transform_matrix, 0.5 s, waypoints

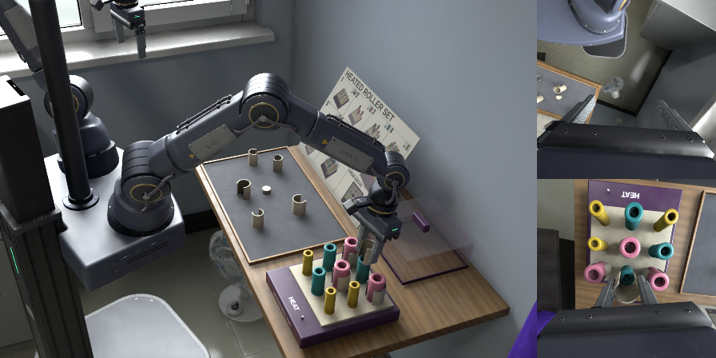R 411 -573 134, -16 2 -99, 12 99 0, 38. L 282 256 370, 0 0 -100, 0 100 0, 110. Base. Camera -458 -1268 1161, 51 62 -60, 78 -62 2
right matrix: -0.980 0.122 -0.156 0.411 0.120 0.993 0.019 -0.573 0.157 0.000 -0.988 0.134; gripper: 0.038
left matrix: -1.000 0.000 -0.002 0.282 0.000 1.000 0.002 0.256 0.002 0.002 -1.000 0.370; gripper: 0.110
base: 0.000 0.000 0.000

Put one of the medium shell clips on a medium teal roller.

right matrix: -0.993 0.121 -0.008 0.407 0.121 0.993 0.003 -0.573 0.008 0.002 -1.000 0.084; gripper: 0.030
left matrix: -1.000 0.000 -0.002 0.282 0.000 1.000 0.001 0.256 0.002 0.001 -1.000 0.370
